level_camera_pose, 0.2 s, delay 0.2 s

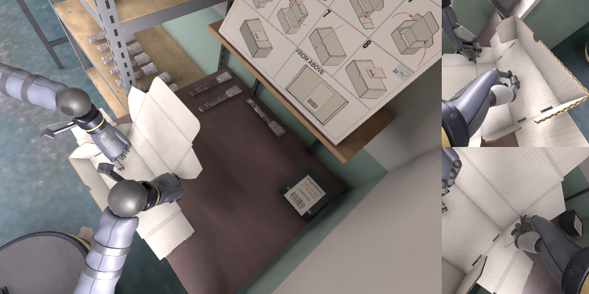R -82 690 190, -6 99 -14, 62 15 77, 0, tips 33 78 94, 22 111 120, 5 40 64, -10 37 59, -22 38 54. L -241 723 328, 1 98 20, -69 -14 71, 0, tips 33 -77 95, 29 -83 125, 5 -40 64, -10 -38 59, -22 -38 55. Base. Camera 1528, 11 88 46, 99 -13 0
R479672297494599486562515577000t500500500i500500500m500500500r500500500l500500500 L440681332501598520431486571000t500500500i500500500m500500500r500500500l500500500 B500500500

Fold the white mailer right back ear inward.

R479673297493598484560517578000t501500500i511496502 L438687334496597525432479570000t500499499i500488501 B500500501
